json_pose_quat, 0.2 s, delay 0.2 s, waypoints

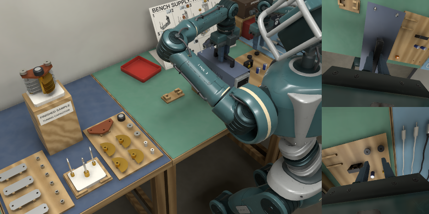R 494 -333 77, 0 0 -100, 0 -100 0, 35. L 386 0 204, 1 0 -100, 0 -100 0, 14. Base. Camera -459 839 1001, 63 -40 -67, -57 -82 -4
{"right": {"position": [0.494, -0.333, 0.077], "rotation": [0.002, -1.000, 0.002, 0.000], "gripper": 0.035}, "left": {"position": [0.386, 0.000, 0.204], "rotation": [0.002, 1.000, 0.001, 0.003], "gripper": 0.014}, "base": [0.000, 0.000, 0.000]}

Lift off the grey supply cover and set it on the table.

{"right": {"position": [0.494, -0.334, 0.076], "rotation": [-0.001, -1.000, -0.005, 0.003]}, "left": {"position": [0.386, 0.000, 0.215], "rotation": [0.006, 1.000, 0.000, -0.004], "gripper": 0.000}, "base": [-0.001, 0.000, 0.000]}
